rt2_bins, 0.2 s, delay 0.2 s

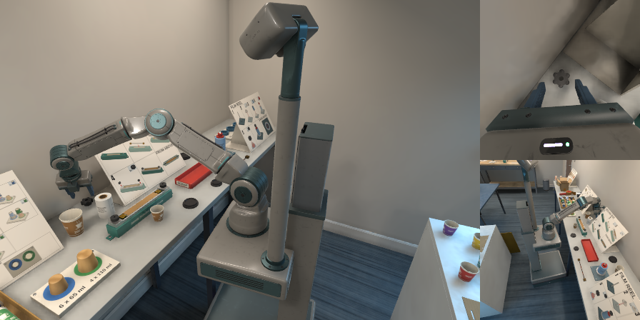R 726 113 65, 22 -34 -91, -82 -57 1, 59. Base. Camera -176 815 694, 28 -85 -44, -95 -32 1

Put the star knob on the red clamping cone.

0 130 125 117 128 128 128 117 128 128 128
